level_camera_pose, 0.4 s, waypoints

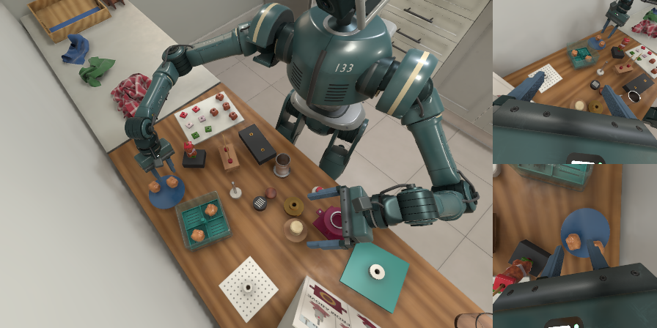R -333 770 394, 6 98 -21, -70 -11 -71, 44. L 118 597 172, -83 56 6, 14 10 99, 110. Base. Camera 866, -6 88 48, 100 7 0
R417692348506598479430489429044 L529649293417556506514510599110 B500500500

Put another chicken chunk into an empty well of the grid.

R416701350506599484441491420044
